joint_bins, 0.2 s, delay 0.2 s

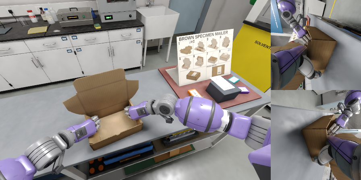R joints 47 48 -54 103 60 -30 -80, 497 -124 25, 73 3 -69, -15 98 -12, 5, tips 12 42 123, 20 63 123, 4 61 124, -12 61 121. L joints 42 49 -57 113 22 -27 -33, 470 101 39, 73 5 -69, -9 100 -3, 35, tips 15 -24 125, 21 -78 126, 4 -70 125, -12 -70 122. Torso joints 470. Base. Head -17 46. Camera 142 -24 560, 67 -21 -72, -30 -96 0

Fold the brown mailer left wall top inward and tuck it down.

128 128 128 128 128 128 128 0 128 128 128 128 128 128 128 128 128 128 129 128 130 130 125 125 132 137 126 72 128 126 128 128 128 128 128 128 128 128 130 128 128 128 128 128 128 128
